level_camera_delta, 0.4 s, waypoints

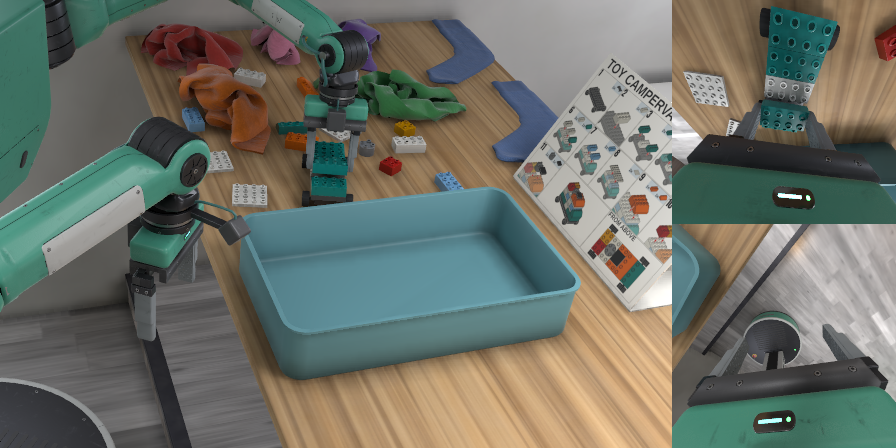R -128 799 948, 0 100 0, -28 0 -96, 110. L 86 953 1553, 0 99 -17, 100 1 2, 63. Base. Camera 1025, 6 57 82, 99 -10 0

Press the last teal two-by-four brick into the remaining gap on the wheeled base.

R499500500500500500500 L500506502501499500490 B500500500
